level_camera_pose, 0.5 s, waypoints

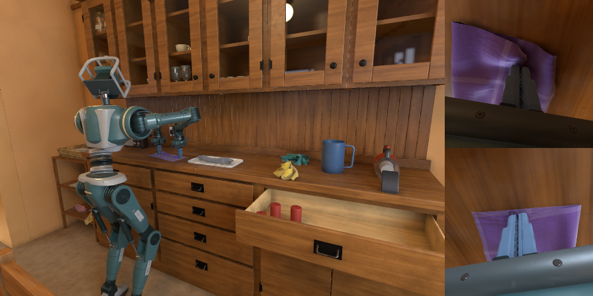R -316 395 1702, 0 100 0, -52 0 -86, 2. L -504 396 1853, 0 100 0, 62 -1 78, 2. Base. Camera 599, -1 20 98, 100 3 0
R421599676500600500448500414002 L374599713500600500562499578002 B500500500

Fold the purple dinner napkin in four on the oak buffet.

R421599676500600500448500414003 L374599713500600500562499578003
